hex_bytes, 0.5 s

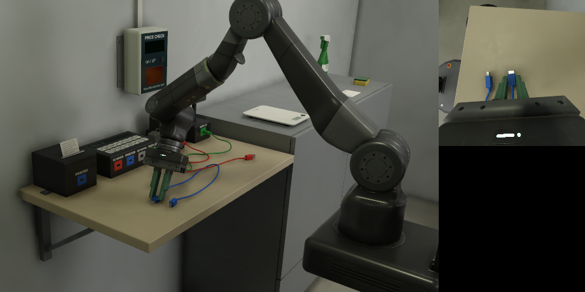R -135 599 1284, -18 88 -43, -92 0 39, 17. Camera 616, 2 33 94, 100 -5 0

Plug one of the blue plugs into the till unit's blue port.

88584765B6EB8069EEF0B
